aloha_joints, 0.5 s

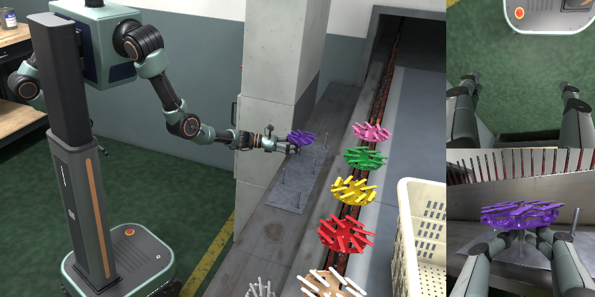R joints 13 11 53 82 53 30, 579 -529 875, 56 -83 0, -83 -56 0, 11, tips 0 -14 146, 12 14 147, -12 15 146. L joints -46 8 94 1 -42 4, 99 302 619, 10 7 -99, -99 3 -10, 126, tips 0 75 146, 12 -74 147, -12 -74 147. Torso joints 778. Base. Camera -669 -1292 1714, 62 59 -52, 70 -72 3
[-0.805, 0.145, 1.638, 0.025, -0.736, 0.064, 1.00, 0.000, 0.075, 0.146, 0.012, -0.074, 0.147, -0.012, -0.074, 0.147, 0.234, 0.184, 0.916, 1.428, 0.925, 0.529, 0.09, 0.000, -0.014, 0.146, 0.012, 0.014, 0.147, -0.012, 0.015, 0.146, 0.778, 0.000, 0.000, 0.000]

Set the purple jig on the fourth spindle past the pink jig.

[-0.805, 0.145, 1.638, 0.025, -0.735, 0.064, 1.00, 0.000, 0.075, 0.146, 0.012, -0.074, 0.147, -0.012, -0.074, 0.147, 0.217, 0.189, 0.968, 1.459, 0.920, 0.487, 0.00, 0.000, 0.001, 0.139, 0.012, 0.003, 0.143, -0.012, 0.004, 0.143, 0.778, 0.000, 0.000, 0.000]
